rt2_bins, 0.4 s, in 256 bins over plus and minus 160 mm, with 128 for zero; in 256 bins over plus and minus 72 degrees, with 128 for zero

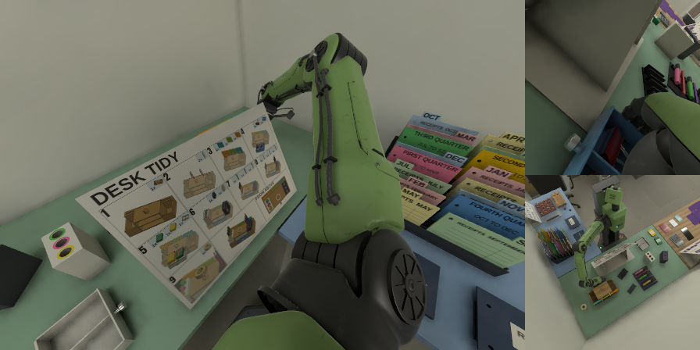R 488 -450 31, 16 -5 -99, -4 100 -5, 96, tips 19 -26 116, 22 118 117, 5 116 120, -12 116 118. Base. Head -49 46. Camera 103 -61 468, 46 -52 -72, -75 -66 0

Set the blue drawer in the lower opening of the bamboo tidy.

0 128 128 128 128 128 128 0 127 122 124 128 135 123 128 136 123 128 135 122 128 128 128 128 128
